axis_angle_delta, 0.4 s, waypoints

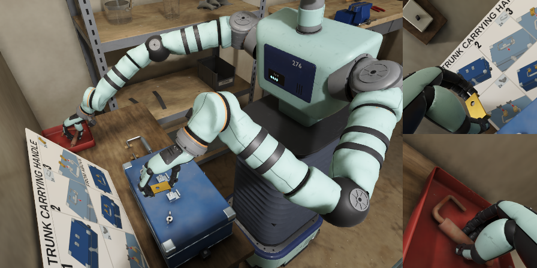R 706 -484 18, 12 -6 -99, 85 -51 13, 14, tips 12 27 105, 17 53 105, 3 53 105. L 609 102 247, 17 -4 -99, -98 7 -17, 35, tips 12 -14 104, 20 -62 105, 6 -62 105. Base. Camera 729 442 690, -42 -63 -65, -82 57 -2

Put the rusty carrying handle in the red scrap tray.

right position: 0.0 0.0 -0.1; gripper: 2.0; thumb: 0.0 -0.4 0.0; index: 0.0 0.4 0.0; middle: 0.0 0.3 0.0
left position: 0.0 0.0 0.0; gripper: 2.0; thumb: 0.0 -0.8 -0.1; index: 0.0 0.4 -0.1; middle: 0.0 0.4 -0.1
base: 0.0 0.0 0.0
